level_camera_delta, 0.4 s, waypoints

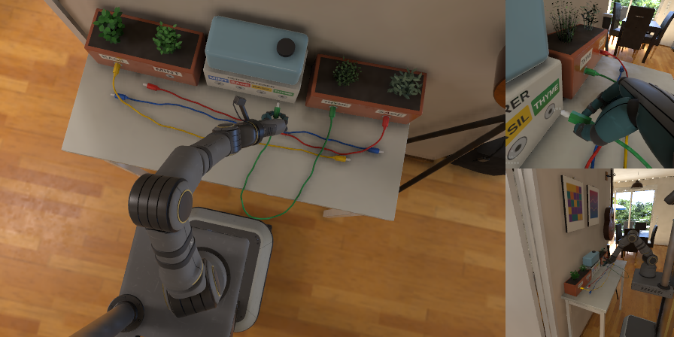R 84 1070 295, 11 80 59, 98 1 -20, 5, tips 13 27 104, 14 50 105, 6 38 52. Base. Camera 1138, 2 99 14, 100 -2 0

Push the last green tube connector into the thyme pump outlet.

R507520506500501500495t502511497i502489496m500500500 B500500500
